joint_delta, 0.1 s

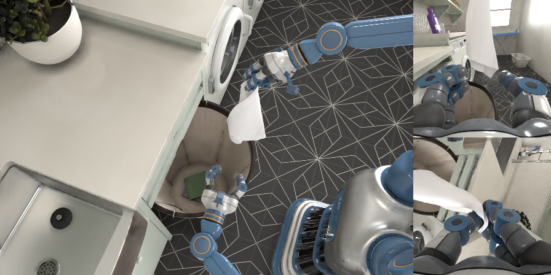R joints 8 8 13 103 18 25 -49, 562 -143 1148, 70 44 -57, 48 30 82, 0, tips 0 -7 116, 16 9 120, -19 7 119. L joints 50 84 73 79 -5 58 -7, 558 64 930, 3 -100 0, -100 -3 0, 45, tips 0 35 116, 15 -33 118, -15 -33 117. Torso joints 92. Camera 467 377 1898, 19 -39 -90, -93 -36 -4

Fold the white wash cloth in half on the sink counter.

Rt500515488i498485491m505487492 Lt500500500i500500500m500500500
